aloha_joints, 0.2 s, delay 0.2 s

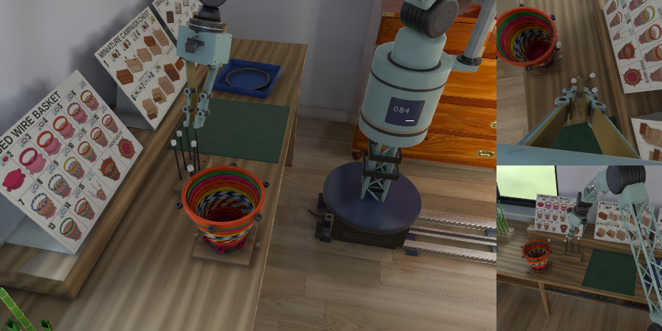R joints 51 39 94 21 32 -50, 652 -671 243, 33 -10 -94, -30 -95 0, 13. Torso joints 162. Base. Camera 1506 -341 859, -74 -15 -66, -20 98 0
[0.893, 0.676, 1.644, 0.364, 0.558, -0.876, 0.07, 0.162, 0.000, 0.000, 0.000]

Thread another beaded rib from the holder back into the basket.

[0.894, 0.655, 1.623, 0.343, 0.601, -0.852, 0.00, 0.161, 0.000, 0.000, 0.000]
